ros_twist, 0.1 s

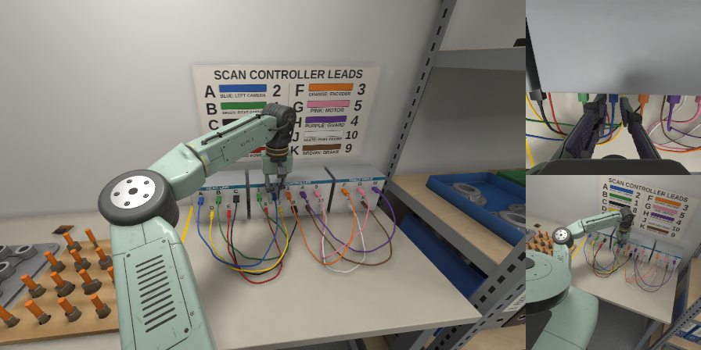R 776 -108 111, 3 0 -100, 1 -100 0, 21. Base. Camera 246 -10 490, 86 -10 -49, -11 -99 0

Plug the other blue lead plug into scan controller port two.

twist: {linear: {x: 0.000, y: 0.000, z: 0.000}, angular: {x: 0.00, y: 0.00, z: 0.00}}
gripper: {position: 0.025}
cmd_vel: {linear: {x: 0.000, y: 0.000}, angular: {z: 0.00}}
